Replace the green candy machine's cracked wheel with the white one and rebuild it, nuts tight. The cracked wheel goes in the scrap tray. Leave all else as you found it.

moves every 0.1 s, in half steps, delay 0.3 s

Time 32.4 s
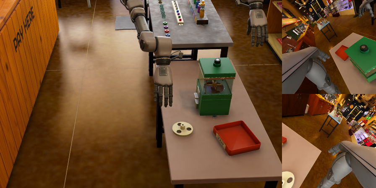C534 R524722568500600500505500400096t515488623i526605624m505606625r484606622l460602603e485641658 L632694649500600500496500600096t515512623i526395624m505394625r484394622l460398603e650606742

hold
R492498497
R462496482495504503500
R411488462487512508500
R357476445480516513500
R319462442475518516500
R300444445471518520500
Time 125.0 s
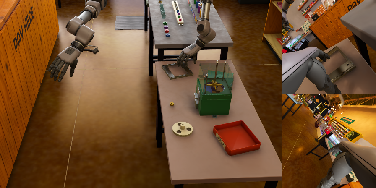C534 R407717600465590476466463413096t515488623i526605624m505606625r484606622l460602603e437669715 L565776729493600497595507530096t515511623i526396625m505395625r485404623l465418610e594661778

hold
hold
hold
hold
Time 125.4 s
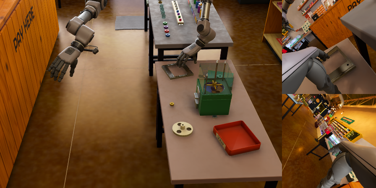C534 R407717600465590476466463413096t515488623i526605624m505606625r484606622l460602603e437669715 L565776729493600497595507530096t515512623i526395624m505394625r484394621l461400604e594661778

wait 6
L502486498t500494501i500505501m500502500r500502500l500501501
L509468495t500491501i499508501m500505500r501506500l501503502
L528448488500504498500t500489501i499510501m500508500r501509500l501506503
L548432477500506498500t500490500i499510500m500510500r501510500l502507504
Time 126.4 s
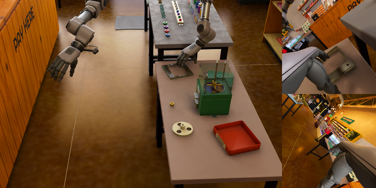C534 R407717600465590476466463413096t515488623i526605624m505606625r484606622l460602603e437669715 L565776729493600497595507530096t515512623i526395624m505394625r484394621l460398603e594661778

L564430467500506500500t500490500i499510500m500511500r501510500l502508503
L575432459500508500500t500489500i499510500m500511500r501510500l502508503
L578440455500508498500t500489500i499510500m500510500r501510500l502508502
L579444449500510498500t500489500i499510500m500510500r501511500l502509501
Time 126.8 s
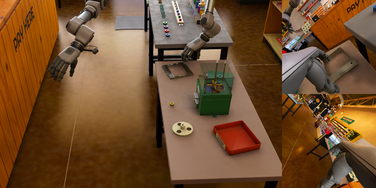C534 R407717600465590476466463413096t515488623i526605624m505606625r484606622l460602603e437669715 L573763726494600498596506527076t515498624i525408626m505404625r485405621l462406607e603654780

L577448445500510500500t500489500i499511500m500510500r501511500l502509500
L576448439500510498500t500490500i499511500m500511500r501511500l502509500
L571450434500512498500t500491500m500511500r501510500l502509500
L564452427500512498500t500498500i499505500m500511500r500505500l502510500
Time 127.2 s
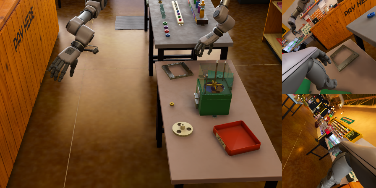C534 R407717600465590476466463413096t515488623i526605624m505606625r484606622l460602603e437669715 L590750715495600498598505520050t515484624i523422626m505418625r486419621l465418610e626641768

L559454420500512498500t500498500i500504500m500505500r500505500l501504500
L550456415500512498500t500501500i500502500m500499500r500504500l501504500
L540458409500510498500t501489497i499506498m500501499
L531460406500510498500t500499500i500501500m500502500r500501500l500501500
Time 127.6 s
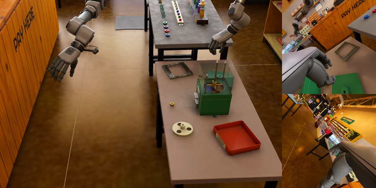C534 R407717600465590476466463413096t515488623i526605624m505606625r484606622l460602603e437669715 L606738698497600499599503511029t515476624i522432626m505432625r487430621l467430610e645622738

L519462402500510498500t500499500i500501500m500501500l500501500
L510466398500510498500t501490498i500505499m500503500
L500470397500510498500t500501500i500499500m500501500
L494472394500510498500t499503501
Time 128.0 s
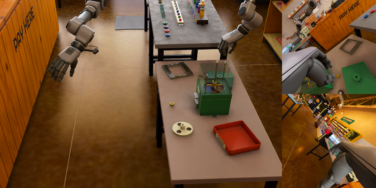C534 R407717600464590476466463413096t515488623i526605624m505606625r484606622l460602603e437669715 L613730680498600500600502503022t515472624i522435625m505433625r487433621l468432610e646618727

L488476397500508498500
L480480394498508498500
L477488403498506498500
L479498416500504498500
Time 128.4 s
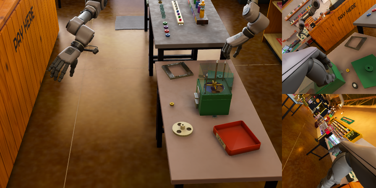C534 R408717600464590476466463413096t515488623i526605624m505606625r484606622l460602603e437669715 L613723657499600500600501496022t515472624i522435625m505434625r487433621l468432610e641632724

L484516445500504498500
L492536472
L499558492
L500570498
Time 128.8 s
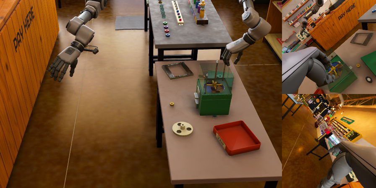C534 R407717600464590476466463413096t515488623i526605624m505606625r484606622l460602603e437669715 L608721638500600500600501492024t515473624i522434625m505434625r487433621l468432610e626651711

L498576500
L500574500
L500566500
L500554500
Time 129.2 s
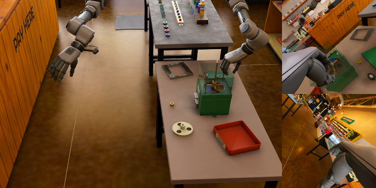C534 R407717600464590476466463413096t515488623i526605624m505606625r484606622l460602603e437669715 L608737636500600501600500491024t515473624i522434625m505434625r487433621l468432610e612660702

L500538500
L500522500
L500510500
hold
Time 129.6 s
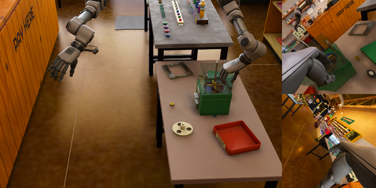C534 R407717600464590476466463413096t515488623i526605624m505606625r484606622l460602603e437669715 L608748636500600500600500491024t515473624i522434625m505434625r487433621l468432610e605661695

hold
Lt500496500i500503500m500503500r500503500l501504500
Lt500495500i500504500m500504500r500504500l501506500
Lt500495500i500505500m500504500r500504500l501506500
Lt500495500i500505500m500504500r500504500l501506500
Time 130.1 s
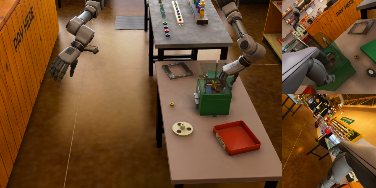C534 R407717600465590476466463413096t515488623i526605624m505606625r484606622l460602603e437669715 L608750636500600500600500491024t515473624i522434625m505434625r487433621l468432610e603661693

Lt500496500i500505500m500504500r500504500l501506500
Lt500496500i500505500m500505500r500504500l501506500
Lt500495500i500505500m500505500r500504500l501506500
Lt500495500i500505500m500505500r500504500
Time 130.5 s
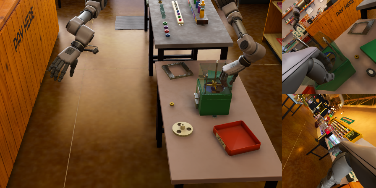C534 R407717600465590476466463413096t515488623i526605624m505606625r484606622l460602603e437669715 L608750636500600500600500491013t515467624i522439625m505439625r488438621l469440610e603661693

Lt500495500i499505500m500505500r500505500
Lt500500499i500501500m500505500r500505500
Lt502484494i499510496m500503498r501506500l501503500
Lt504468484i499518491m500506495r500505500
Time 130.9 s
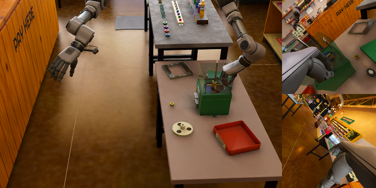C534 R407717600465590476466463413096t515488623i526605624m505606625r484606622l460602603e437669715 L608750636500600500600500491002t515462625i521445626m505445625r488443621l471447610e603661693

Lt507458475i498524488m500509494
L500500498i498524487r501507497
Lt507461476m500510495r501508496
L500500500
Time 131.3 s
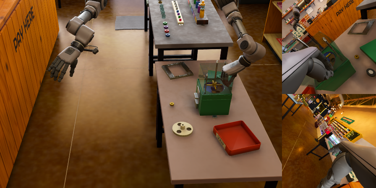C534 R407717600465590476466463413096t515488623i526605624m505606625r484606622l460602603e437669715 L608750636500600500600500491000t515459624i521446626m505447624r489449622l471450610e603661693

hold
hold
L500490500
L500476500
L502454498
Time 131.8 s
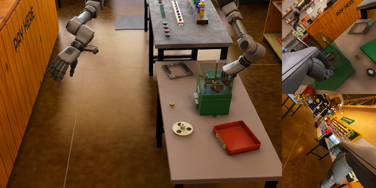C534 R407717600465590476466463413096t515488623i526605624m505606625r484606622l460602603e437669715 L608750636500600500600500491000t515458624i521446626m505448624r489450622l471450610e603661693

L500434498
L500416500
L500408502
L500408500
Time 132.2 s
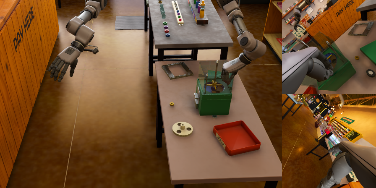C534 R407717600465590476466463413096t515488623i526605624m505606625r484606622l460602603e437669715 L608745636501600500600499491000t515458624i521446626m505448624r489450622l471450610e607661697

L500408500
L500416500
L498422502
L487434518500498502500
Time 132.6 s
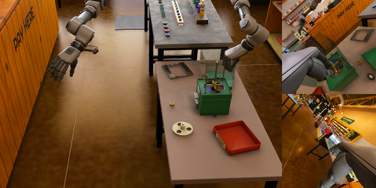C534 R407717600465590476466463413096t515488623i526605624m505606625r484606622l460602603e437669715 L608725636501600500600499491000t515458624i521446626m505448624r489450622l471450610e620655706

L474446538
L456462560500496502500
L442476576500494502500
L439496584500494502500
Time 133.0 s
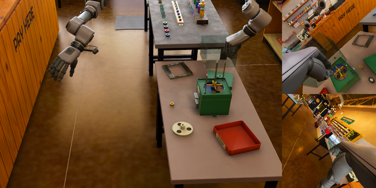C534 R407717600465590476466463413096t515488623i526605624m505606625r484606622l460602603e437669715 L606708637501600500600499492000t515458624i521446626m505448624r489450622l471450610e632644711

L439514584500492502500
L439534582502492502500
L442552576501492504500
L447568569499492504500
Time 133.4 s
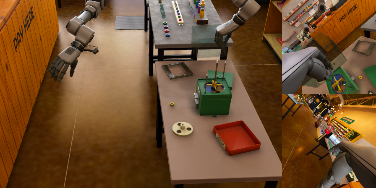C534 R408717600465590476466463413096t515488623i526605624m505606625r484606622l460602603e437669715 L595703653501600500600498495000t515458624i521446626m505448624r489450622l471450610e645619717

L457576556498492502500
L465586545498492500500
L470594540500492500500
L474598534500492500500
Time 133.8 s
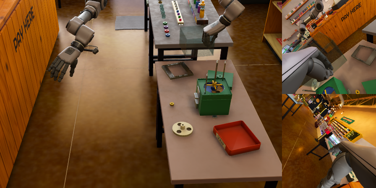C534 R407717600465590476466463413096t515488623i526605624m505606625r484606622l460602603e437669715 L583714670500600500600500501000t515458624i521446625m505448624r489450622l471450610e644627728

L480598527500492500500
L482602522500492500500t507462477i498525487m500508496r501508496
L487602518500492500500
L490604513500492500500
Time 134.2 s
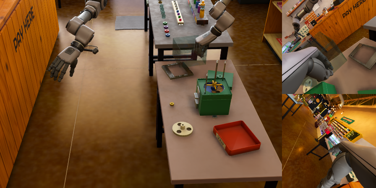C534 R407717600464590476466463413096t515488623i526605624m505606625r484606622l460602603e437669715 L576733678500600500600500507000t515458624i521446626m505448624r489450622l471450610e624654748

L493604509498494500500
L495598505498494500500
L497588504
L500566502500496500500
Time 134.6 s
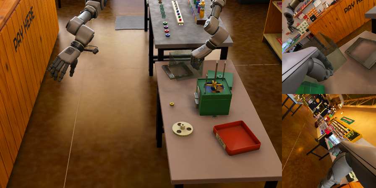C534 R407717600465590476466463413096t515488623i526605624m505606625r484606622l460602603e437669715 L573756683500600501599500513000t515458624i521446626m505448624r489450622l471450610e605668752

L500540500
L502520500
hold
hold
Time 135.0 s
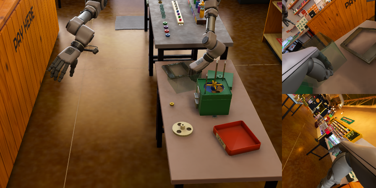C534 R407717600464590476466463413096t515488623i526605624m505606625r484606622l460602603e437669715 L572775683500600500599500517000t515458624i521446626m505448624r489450622l471450610e594674745

hold
hold
L499508504500500502500
L499516506499500504500
L499518504
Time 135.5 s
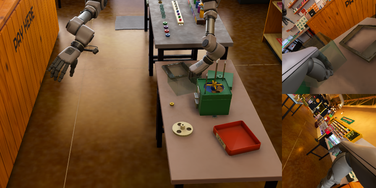C534 R407717600465590476466463413096t515488623i526605624m505606625r484606622l460602603e437669715 L573778684500600500599500517000t515458624i521446626m505448624r489450622l471450610e593675743

L500514502
L500508500
hold
hold
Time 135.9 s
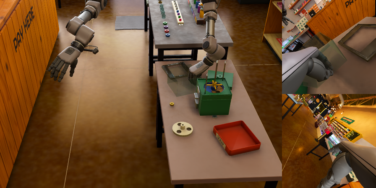C534 R407717600465590476466463413096t515488623i526605624m505606625r484606622l460602603e437669715 L572781684499600500599501517000t515458624i521446626m505448624r489450622l471450610e592676742

hold
Lt503479491i499513494m500504498r500504498
Lt500501500i500501500m500501500r500501500
Li500499500m500499500r500499500l500499500
hold
Lt500499500i500499500m500498500r500498500l500498500
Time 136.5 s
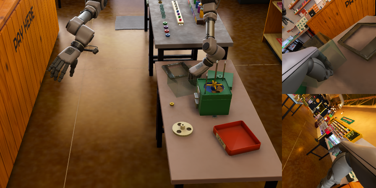C534 R407717600465590476466463413096t515488623i526605624m505606625r484606622l460602603e437669715 L572782684499600500599501517000t515459624i521446626m505448624r489450622l471450610e592676741

Lt500500499i500499500l500498500
Lt500504500i500495500m500495500r500495500l499495500
Lt500509500i501491499m500492500r499492499l498490500
Lt500512500i501490499m500490500r499488500l497488500
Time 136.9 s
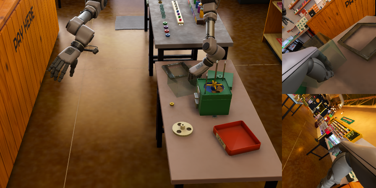C534 R407717600465590476466463413096t515488623i526605624m505606625r484606622l460602603e437669715 L572782684498600500599502517001t515461624i521444626m505446625r489449622l471449610e592676741

Lt500507500i501494500r499490500l498492500
Lr499493500l499493500
hold
hold
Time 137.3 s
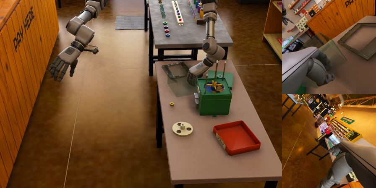C534 R407717600465590476466463413096t515488623i526605624m505606625r484606622l460602603e437669715 L572782684498600500599502517021t515471624i522435625m505436625r488438622l469438610e592676741

Lm500499501
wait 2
L500486500
L500468500
L502442500
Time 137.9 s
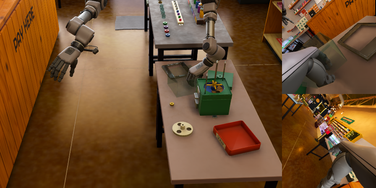C534 R407717600465590476466463413096t515488623i526605624m505606625r484606622l460602603e437669715 L572782684498600500599502517024t515473624i522434626m505434626r487433621l468433610e592676741

L500422500
L500410500
L500408500
L500430500
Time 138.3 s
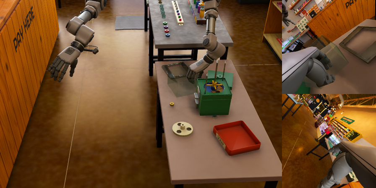C534 R407717600465590476466463413096t515488623i526605624m505606625r484606622l460602603e437669715 L573775684499600500599501517024t515473624i522434626m505433626r487433621l468433610e595674746

L500458500
L498480500
hold
L500500500
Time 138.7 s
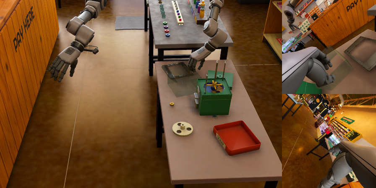C534 R408717600465590476466463413096t515488623i526605624m505606625r484606622l460602603e437669715 L573756685499600500599501517024t515473624i522434626m505433626r487433621l468433610e606666755

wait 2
Lt500504501i501494501m500498500r500501500
Lt500516503i502481503m500488502r501512493l501505498
Lt500529501i503473501m500474502r502525476l504521488
Lt500533498i503470497m500467500r501525455l506529470
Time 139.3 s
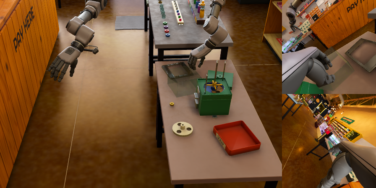C534 R407717600465590476466463413096t515488623i526605624m505606625r484606622l460602603e437669715 L573754684498600500599502517024t515473624i522434626m505433626r487433621l468433610e607666755

Lt500524496i502480496m500474497r500513458l504521461
Ll501507469
Lr500500492l500500483
Lr500499496l500500493
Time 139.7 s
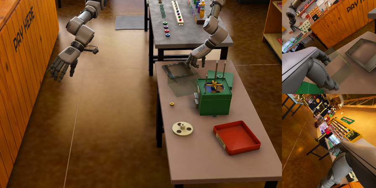C534 R407717600465590476466463413096t515488623i526605624m505606625r484606622l460602603e437669715 L573754684498600500599502517079t515500626i525405627m505408628r489459594l472456595e607666755

Ll500500495
L500496500t501498500i499505501m500503500r500499498
L500484500t500495501i499509501m500506500
L502468498502496500500t500491502i499511501m500509501
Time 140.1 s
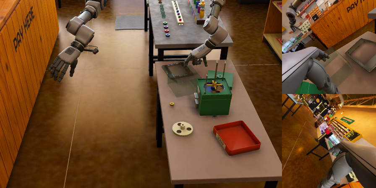C534 R407717600465590476466463413096t515488623i526605624m505606625r484606622l460602603e437669715 L573754684498600500599502517096t515513623i526395624m505394625r489461568l473463562e607666755

L505440491506492501500t500489501i499510500m500510500
L509416483506490501500t500489501i499510500m500511500
L516406472508486501500t500493499i499510500m500511500
L522402461510482504500t500494499i499510500m500510500
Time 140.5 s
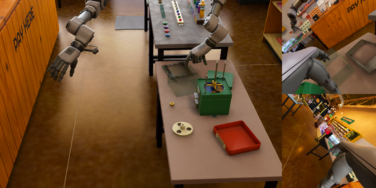C534 R407717600465590476466463413096t515488623i526605624m505606625r484606622l460602603e437669715 L573750684498600500598502518091t515508624i525404625m505400625r489460566l473463559e609664755

L528406448512480504500t500493500i499510500m500510500
L532414438514480504500t500491500i499510500m500510500
L535426429513480506500t500490500i500505500
L543432420513478506500t500490500i500503500m500505500
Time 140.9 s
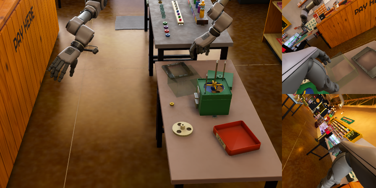C534 R407717600465590476466463413096t515488623i526605624m505606625r484606622l460602603e437669715 L576731679497600506596501528065t515496625i524417626m505414625r489460566l473463559e627650749

L546446414513476506500t500500499i500502500m500501500
L546458410513476506500t500496499i500505499m500505499r500500498l500499499
L549472404511476508500t500498500i500501500m500502500r500499500l500499500
L550488400511476508500t500496500i500499500
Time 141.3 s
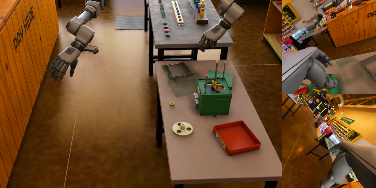C534 R407717600465590476466463413096t515488623i526605624m505606625r484606622l460602603e437669715 L583713664492598515590501543044t515484625i523426626m505424625r489460566l473463559e643628728

L545514404511478508500t500496500i500501500m500501500
L536540410511480508500t500490499i500504499m500505499r500500497l500500498
L518570434509482505500t500500501i500499500m500500501r500501500l500501500
L502594458507484505500t500502500m500498500
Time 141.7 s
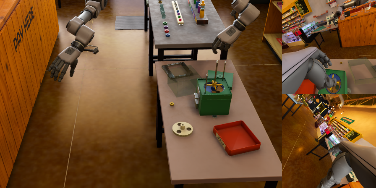C534 R408717600465590476466463413096t515488623i526605624m505606625r484606622l460602603e437669715 L594707643483596522581501559039t515481624i523428625m505427625r489460566l473462559e640634719

L486606488507486505500m500497500
L476606508506488503500t500501500m500499500
L472594522502492500500
L474576526
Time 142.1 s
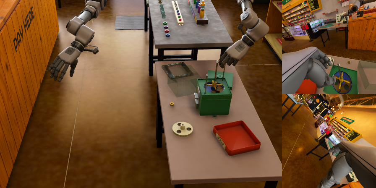C534 R407717600464590476466463413096t515488623i526605624m505606625r484606622l460602603e437669715 L598720628473593527572501570035t515478624i523428625m505428625r489460566l473463559e621654708

L479558521
L486544514t500498500i500501500m500502500
L493532507t500495500i500504500m500505500
L497522504t500495500i500504500m500505500
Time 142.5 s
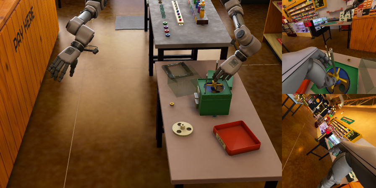C534 R407717600464590476466463413096t515488623i526605624m505606625r484606622l460602603e437669715 L592740632469591527567500574037t515479624i523427625m505427625r489460566l473463559e610663706

Lt500495500i500504500m500505500
Lt500496500i500504500m500505500
Lt500496500i500504500m500505500
Lt500496500i500505500m500505500
